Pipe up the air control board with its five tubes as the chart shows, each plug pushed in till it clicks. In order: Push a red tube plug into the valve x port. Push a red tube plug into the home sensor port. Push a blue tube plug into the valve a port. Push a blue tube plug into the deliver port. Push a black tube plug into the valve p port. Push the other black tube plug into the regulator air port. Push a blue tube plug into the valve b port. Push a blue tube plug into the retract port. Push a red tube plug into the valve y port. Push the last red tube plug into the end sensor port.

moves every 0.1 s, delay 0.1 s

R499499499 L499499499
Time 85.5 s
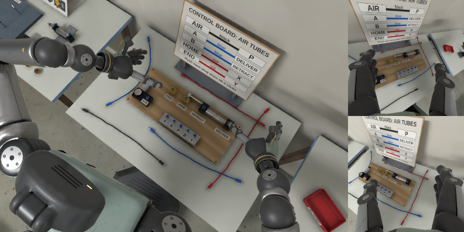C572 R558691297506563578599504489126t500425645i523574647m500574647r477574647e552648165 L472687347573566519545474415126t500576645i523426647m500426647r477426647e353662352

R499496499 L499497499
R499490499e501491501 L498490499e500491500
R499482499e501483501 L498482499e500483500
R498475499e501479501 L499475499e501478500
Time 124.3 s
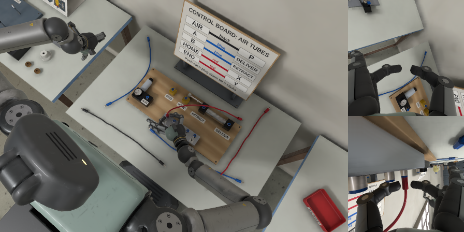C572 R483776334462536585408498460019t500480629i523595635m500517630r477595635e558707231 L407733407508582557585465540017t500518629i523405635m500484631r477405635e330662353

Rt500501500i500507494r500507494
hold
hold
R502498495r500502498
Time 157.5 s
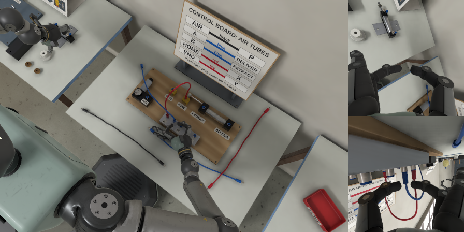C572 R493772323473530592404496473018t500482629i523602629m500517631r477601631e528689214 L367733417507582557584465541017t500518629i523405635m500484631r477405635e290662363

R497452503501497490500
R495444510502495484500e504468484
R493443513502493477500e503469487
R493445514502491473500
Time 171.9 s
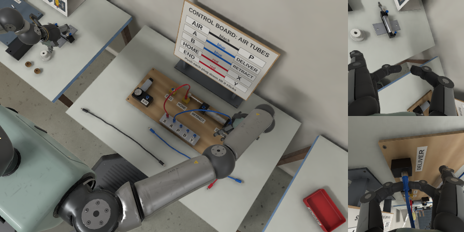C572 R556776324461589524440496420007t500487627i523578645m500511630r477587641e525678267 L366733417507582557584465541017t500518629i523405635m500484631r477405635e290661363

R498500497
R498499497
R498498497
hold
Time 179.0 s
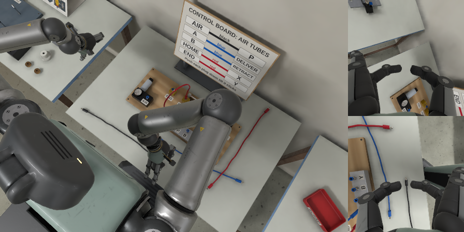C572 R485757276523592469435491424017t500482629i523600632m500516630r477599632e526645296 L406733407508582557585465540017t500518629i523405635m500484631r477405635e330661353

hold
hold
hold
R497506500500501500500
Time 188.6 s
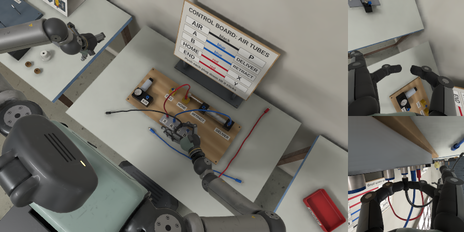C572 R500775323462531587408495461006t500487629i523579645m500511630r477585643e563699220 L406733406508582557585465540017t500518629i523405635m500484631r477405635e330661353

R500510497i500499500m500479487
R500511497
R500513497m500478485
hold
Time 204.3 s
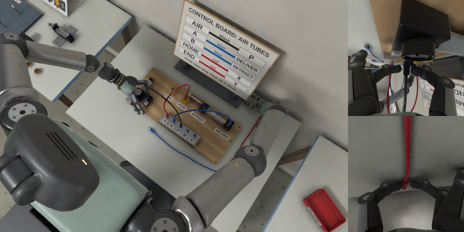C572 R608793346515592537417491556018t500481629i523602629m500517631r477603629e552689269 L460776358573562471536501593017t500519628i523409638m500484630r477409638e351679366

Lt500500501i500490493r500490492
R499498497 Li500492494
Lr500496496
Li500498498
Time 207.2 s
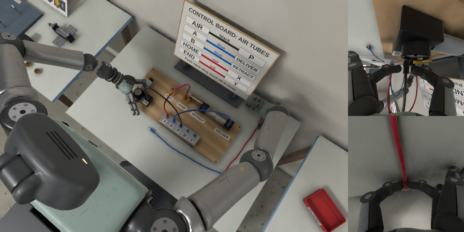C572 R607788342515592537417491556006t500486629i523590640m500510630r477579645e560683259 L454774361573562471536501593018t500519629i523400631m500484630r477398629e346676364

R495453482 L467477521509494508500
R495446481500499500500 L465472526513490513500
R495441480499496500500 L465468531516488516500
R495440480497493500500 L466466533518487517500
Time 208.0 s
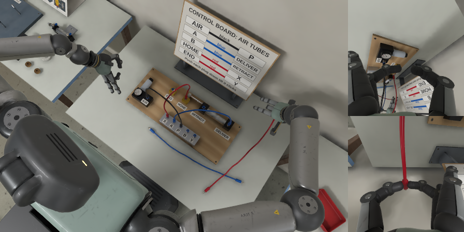C572 R600740327510593535408496539006t500486629i523589640m500510630r477579645e572654232 L424749388539588527511466593018t500519629i523400631m500484630r477398629e327662350

R460455487496485501500 L468469532518486517500
R452461490496485501500 L471471530516487515500
R447468492496485500500 L476476526513490513500
R443474495496485501500 L481481521509493509500
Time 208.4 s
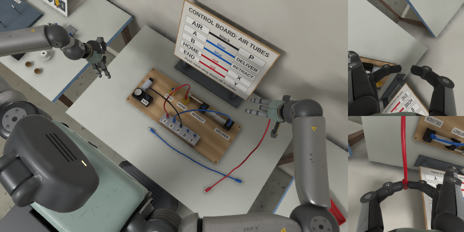C572 R583725322504595532402497521006t500486629i523589640m500510630r477579645e571646226 L412738400516585550505448586018t500519629i523400631m500484630r477398629e330661353

R440480496496485501500 L486486515505496505500
R438484497497484501500e497487509 L491491508
R437487497498484501500e496486512 L496496503
R437490497498485501500e493481517
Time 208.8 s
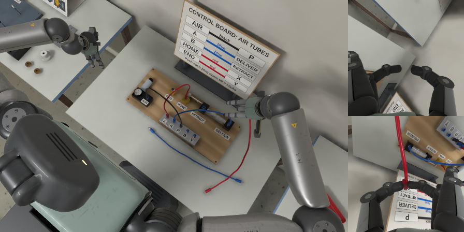C572 R557716321497596528400498498006t500486629i523589640m500510630r477579645e570640229 L407733407508582556504443582018t500519629i523400631m500484630r477398629e330660353

R438493497498485502500e493483518
R438497496498485502500e494489520
R437500496499485502500
R438504495499485502500 L500499498
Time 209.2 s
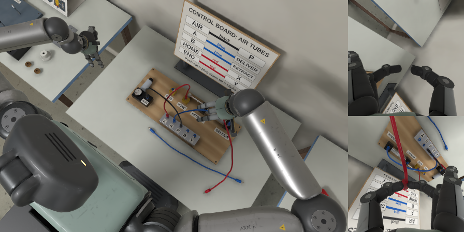C572 R530714320490597524403496476006t500486629i523589640m500510630r477579645e567634237 L407733407508582556504443582018t500519629i523400631m500484630r477398629e330660354

R439508495499485502500
R439513494499485502500
R441516494500485502500e489504535
R442521493500485502500e487509538
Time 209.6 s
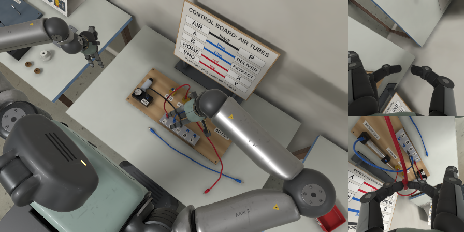C572 R500720317482597519412493453006t500486629i523589640m500510630r477579645e563635252 L407733407507582556504443582018t500519629i523400631m500484630r477398629e330660354

R444524494501485502500e486517540
R444527495501485503500
R446529496501485503500
R447531497501485502500
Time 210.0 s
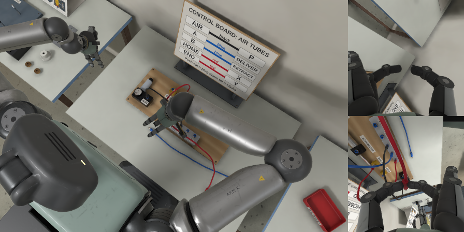C572 R478730316476596516423491436006t500486629i523589640m500510630r477579645e555643270 L407733407507582556504443582018t500519629i523400631m500484630r477398629e330660354

R448533498502485502500
R448535499502485503500
R451535500502486503500e470530532
R451537501502485503500e467530529 Le501500501
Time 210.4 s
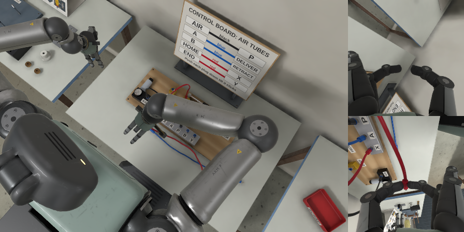C572 R455744316469595511440490421006t500486629i523589640m500510630r477579645e542655287 L407733407507582556504443582018t500519629i523400631m500484630r477398629e330660354

R452539503503485504500e464532526
R454540504503487504500
R456540504502489503500
R455541504502490502500t500515489m500479486
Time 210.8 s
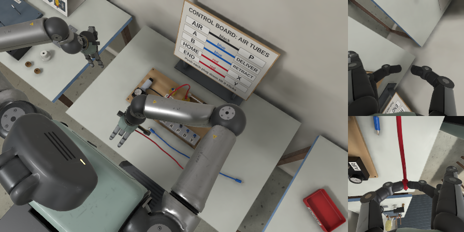C572 R434762318463593507458490410006t500486629i523589640m500510630r477579645e526670297 L407733407508582556504443582018t500519629i523400631m500484630r477398629e330660354

R456541505502493502500
R461539504
R468535502501499500500e467534502
R478528501e478536495
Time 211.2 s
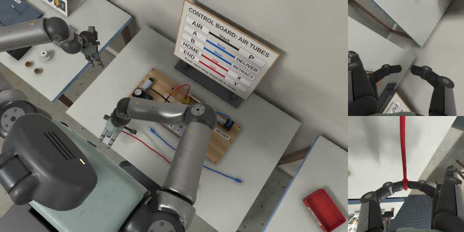C572 R414781320461592505467491406006t500486629i523589640m500510630r477579645e509684301 L407733407508582556504443582018t500519629i523400631m500484630r477398629e331660354

R488523500e487530493
R495518500e493519494
R499515499e496514495
R500510498e498511496
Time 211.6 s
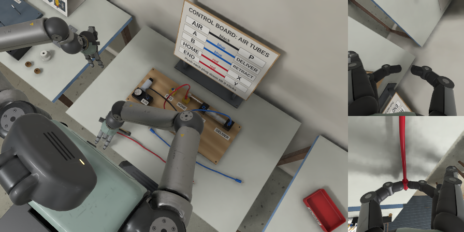C572 R410789321461592505467491406006t500486629i523589640m500510630r477579645e505694298 L407733407508582556504443582018t500519629i523400631m500484630r477398629e331660354

hold
R500500499
hold
hold
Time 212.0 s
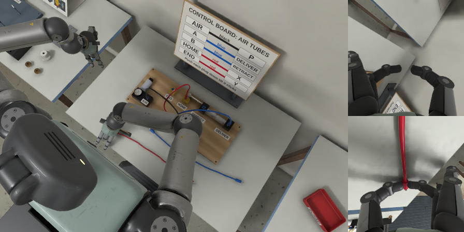C572 R410791321461592506467491406006t500486629i523589640m500510630r477579645e505696297 L407733407508582556504443582018t500519629i523400631m500484630r477398629e331660354

hold
hold
R501499500 L501498498
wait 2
R501500499
hold
Rt500511492m500484491
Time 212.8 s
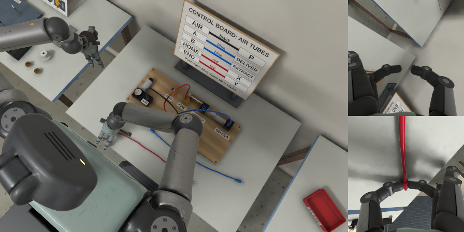C572 R410791321461592506467491406006t500486629i523589640m500510630r477579645e505696297 L407733407508582556504443582018t500519629i523400631m500484630r477398629e331660354

Rt500504497m500494497
Rt500499500m500499500
Rm500501500
Rt500499500
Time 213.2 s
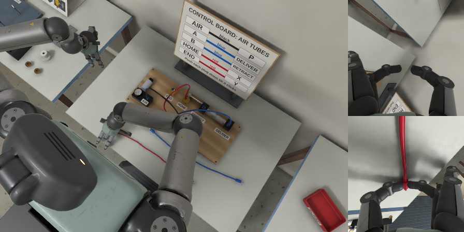C572 R410791321461592506467491406007t500485629i523589640m500510631r477579645e505696297 L407733407508582556504443582018t500519629i523400631m500484630r477398629e331660354

Rt500499500m500501500
Rt500496500m500503500
Rt500495500i500504497m500505500r500508496
Rt500497500i500509493r500514492
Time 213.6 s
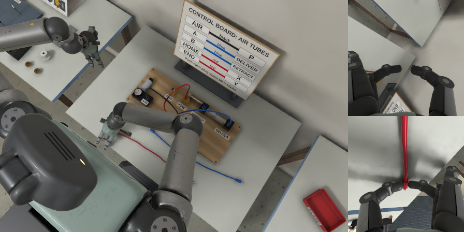C572 R410791321461592506467491406013t500483629i523590640m500513631r477580644e505696297 L407733407508582556504443582018t500519629i523400631m500484630r477398629e331660354

Rr500514492
Ri500507495r500511492
Rr500508493
Ri500504497r500507494
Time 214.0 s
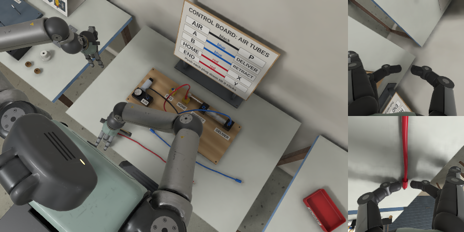C572 R410791321461592506467491406017t500481629i523595635m500516631r477594636e505696297 L407733407508582556504443582018t500519629i523400631m500484630r477398629e331660354

Ri500505496r500507494
Ri500505495r500505496
hold
R501496498i500503497
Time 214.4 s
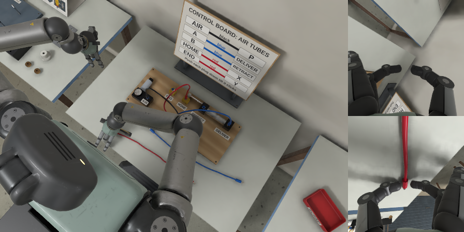C572 R410791321461592506467491406018t500481629i523600632m500516631r477601630e505696297 L407733407508582556504443582018t500519629i523400631m500484630r477398629e331660354

R502491498r500501499
R505483498
R509477496
R521477492
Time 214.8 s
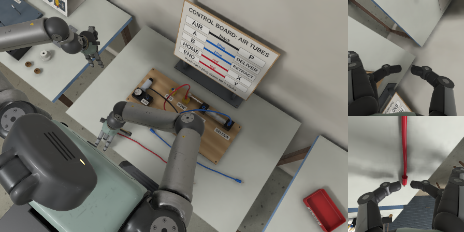C572 R412786321461592506467492406018t500481629i523599632m500516631r477602629e509692298 L407733407508582556504443582018t500519629i523400631m500484630r477398629e331660354

R534480486
R547484482498501498500
R555489478496501496500
R558493477495502494500e538481485
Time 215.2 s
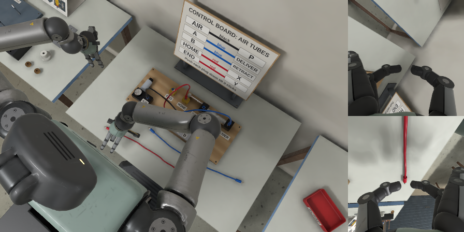C572 R432778313464593504465490407018t500481629i523599632m500516631r477602629e526686293 L407733407508582556504443582018t500519629i523400631m500484630r477398629e331660354

R558496477495502492500e532480486
R558497477494502491500i500504496e530481485
R559497476494502491500e529482483
R559497477494502491500e527482482
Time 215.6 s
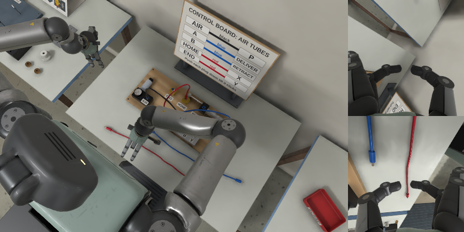C572 R454777305474596498461488409018t500481629i523599632m500516631r477602629e541678285 L407733407508582556504443582018t500519629i523400631m500484630r477398629e331660354

R560497477494503491500e526482480
R560498477495503491500e524482479
R559498477495502490500e523482479
R559498477494502490500
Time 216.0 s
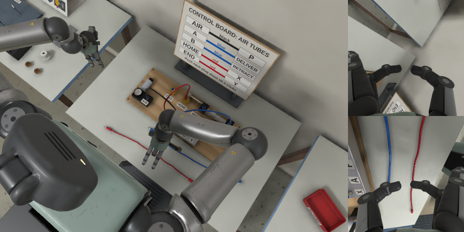C572 R484776294488599490456486411018t500481629i523599632m500516631r477602629e552670275 L407733407508582556504443582018t500519629i523400631m500484630r477398629e331660354

R558497478495503491500
R559497477495503490500
R558497476495502490500
R559496476495502490500e515485476
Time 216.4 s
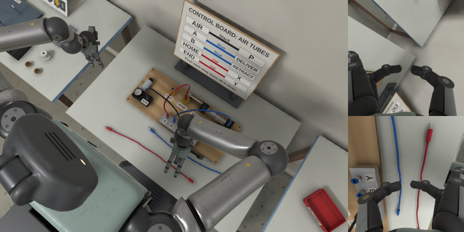C572 R507775285500599484451486414018t500481629i523599632m500516631r477602629e561665264 L407733407508582556504443582018t500519629i523400631m500484630r477398629e330660354

R558496476496502490500e514485475 L500499498
R558496475496503490500e513488474
R557496475496503490500e511489475
R558497473496502490500
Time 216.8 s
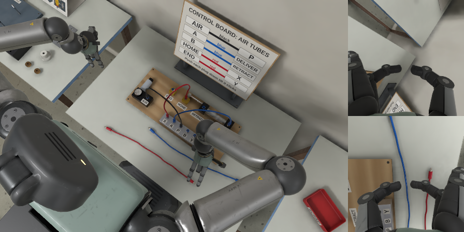C572 R535773273515596476445488417018t500481629i523599632m500516631r477602629e567659252 L407733406507582556504443582018t500519629i523400631m500484630r477398629e330660354

R557498474496502490500
R552501476497502492500
R545506479498501494500
R532513484499501496500
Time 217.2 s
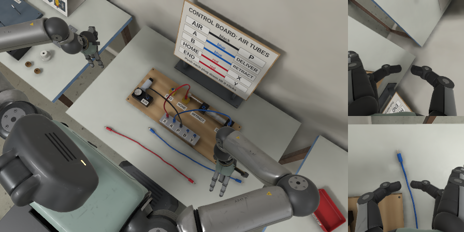C572 R556774264524593472442490419018t500481629i523599632m500516631r477602629e570658240 L407733406508582556504443582018t500519629i523400631m500484630r477398629e330660354

R520518489e502507498
R510518494500500499500e499509503 Le502500502
R504514498e500512500
R501508499e499512499
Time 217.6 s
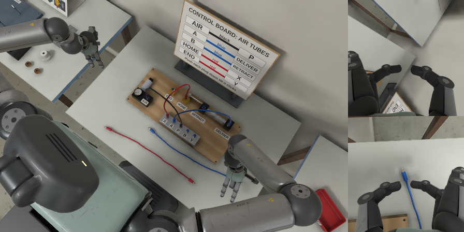C572 R564782261526592471441491420018t500481629i523599632m500516631r477602629e571662239 L407733407508582556504443582018t500519629i523400631m500484630r477398629e330660354

hold
hold
hold
hold
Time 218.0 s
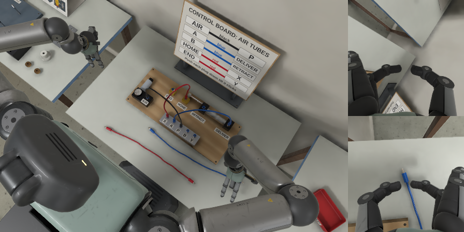C572 R564783260526592471441491420018t500481629i523599632m500516631r477602629e571663238 L407732406508582556504443582018t500519629i523400631m500484630r477398629e330660354

R500508497500499500500
R500517495500498499500e499516500
R501520495e498520500
R502518496500499500500e498518499
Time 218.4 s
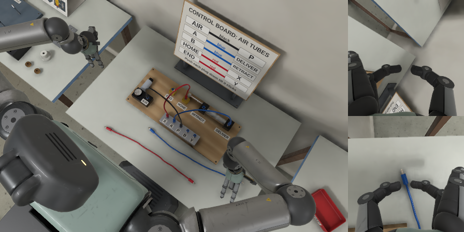C572 R565789259528592471442492419018t500481629i523599632m500516631r477602629e570668238 L407733406508582556504443582018t500519629i523400631m500484630r477398629e330660354

R502513498e499511499
R502508498e499509498
R501504499e500506497
hold
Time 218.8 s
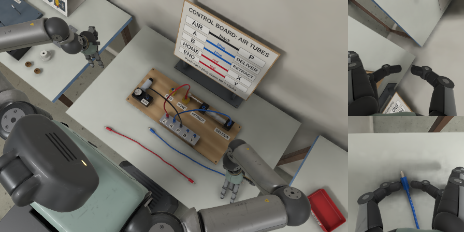C572 R566793259528592471443492418017t500482628i523599632m500516631r477602629e570672237 L407733406507582556504443582018t500519629i523400631m500484630r477398629e330660354

hold
Rt500500501
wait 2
Rt500503501i500504497m500496500
Rt500505500m500495499
Rm500495500
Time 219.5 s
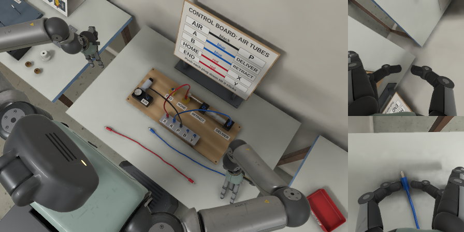C572 R565793259528592471443492418013t500484629i523601631m500514631r477602629e570672236 L407733406508582556504443582018t500519629i523400631m500484630r477398629e330660354

Rt500504500m500495500
Rt500499500m500499500
Rt500504497i500498502m500491494r500497502
Rt500509493i500495505m500483488r500495504
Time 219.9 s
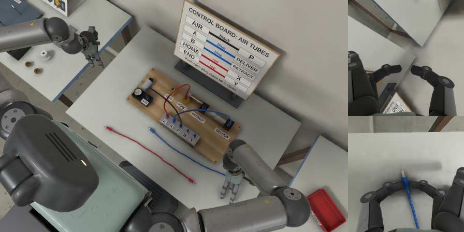C572 R565793259528592471443492418009t500485629i523603629m500512631r477602629e570672237 L407733406508582556504443582018t500519629i523400631m500484630r477398629e330660354

Rt500513491i500494505m500479485r500494505
Ri500493505m500481487r500494505
Rt500511494i500494505m500484491r500494505
Rt500510494i500493505m500485492r500494505
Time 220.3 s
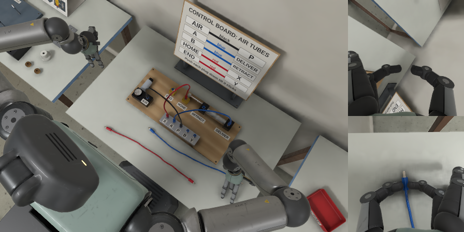C572 R565793259527592471443491418007t500486628i523595635m500510629r477598633e570672237 L407733406507582556504443582018t500519629i523400631m500484630r477398629e330660354

Rt500511494i500493504m500484491r500494505
R500500499t500512493i500493504m500482489r500494505
R500498499t500514491i500493504m500479486
R499495499i500493504r500494505
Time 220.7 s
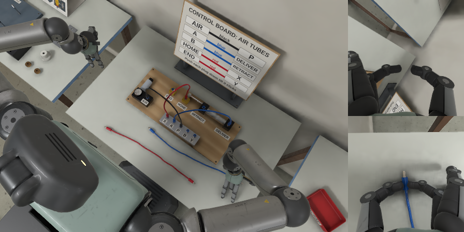C572 R565792259527592471443491418006t500486629i523587640m500510630r477596635e570672237 L407733406508582556504443582018t500519629i523400631m500484630r477398629e330660354

R499488499t500515490i500493504m500478485r500494505
R498479500t500512492i500494503m500482489r500493505
R498468502505501502500t500509495i500495503m500488493
R498459505512503505500t500508496m500489495
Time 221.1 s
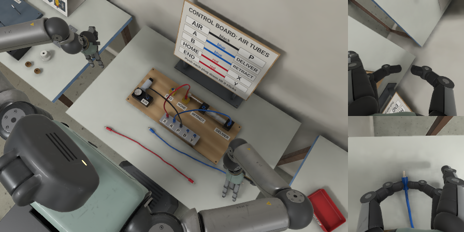C572 R565786259527592472443492418006t500486629i523580644m500510630r477590639e572667232 L407733406507582556504443582018t500519629i523400631m500484630r477398629e330660354

R499454507519506507500t500508495i500498501m500488494
R499454508523508509500t500510494i500501499m500486492
R496456509525508512500t500511493m500484490r500501499
R490459513525507513500t500513492i500501499m500481488
